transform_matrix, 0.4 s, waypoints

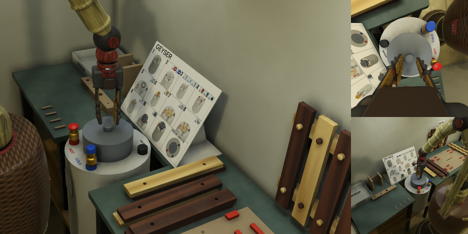R 419 64 143, 0 -1 -100, -98 18 0, 39. Base. Camera 5 -1181 986, 40 75 -54, 90 -43 7
matrix: -0.175 -0.985 0.001 0.419 -0.985 0.175 -0.008 0.064 0.008 -0.002 -1.000 0.143; gripper: 0.039
base: 0.000 0.000 0.000

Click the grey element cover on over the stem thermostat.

matrix: -0.174 -0.985 -0.007 0.419 -0.985 0.174 -0.006 0.063 0.007 0.005 -1.000 0.215; gripper: 0.084
